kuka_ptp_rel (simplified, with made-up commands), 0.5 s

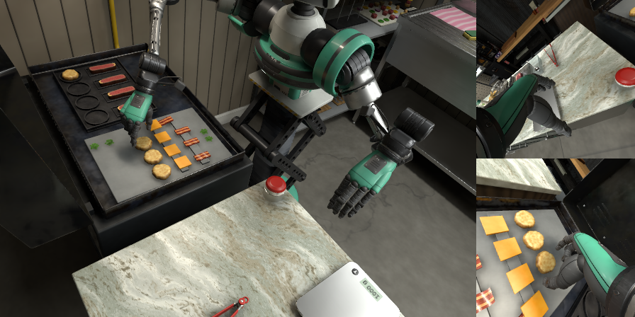R joints 107 38 -117 96 74 -39 40, 564 -81 54, 0 -1 -100, 88 48 -1, 48, tips 15 4 124, 15 89 125, 6 44 74, -10 40 66, -21 39 60. L joints -7 48 58 122 68 -106 -5, 322 496 193, 0 0 -100, -100 0 0, 96, tips 15 12 123, 21 -106 124, 4 -106 125, -13 -107 122, -28 -104 102. Torso joints 300. Base. Camera 943 668 848, -52 -46 -72, -76 64 14

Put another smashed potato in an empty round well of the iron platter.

R: PTP_REL {A1 -0.37, A2 -0.84, A3 0.29, A4 -0.25, A5 -0.61, A6 -0.26, A7 0.92}
L: PTP_REL {A1 -0.02, A2 -0.02, A3 -0.01, A4 -0.10, A5 -0.02, A6 0.05, A7 -0.09}
